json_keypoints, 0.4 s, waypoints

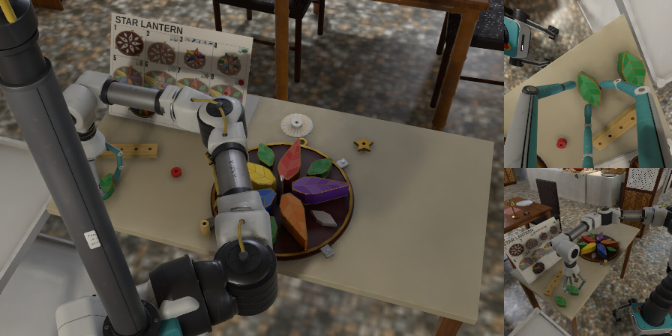R 630 9 38, 0 0 -100, 99 -16 0, 57, tips 0 -35 200, 30 17 199, -30 17 200. Base. Camera -441 -74 1304, 60 -19 -78, -34 -94 -4
{"arm": {"points": [629.7, 8.8, 158.2, 592.0, 15.2, 38.1, 667.5, 2.8, 38.2], "thumb": [0.0, -34.7, 199.9], "index": [30.0, 17.4, 199.3], "middle": [-30.0, 17.3, 199.9]}, "base": [0.0, 0.0, 0.000]}

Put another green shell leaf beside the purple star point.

{"arm": {"points": [629.7, 9.1, 145.9, 591.9, 15.5, 25.9, 668.0, 2.9, 26.0], "thumb": [0.0, -34.9, 200.1], "index": [30.3, 17.4, 199.3], "middle": [-30.2, 17.5, 199.9]}, "base": [0.0, 0.2, 0.000]}
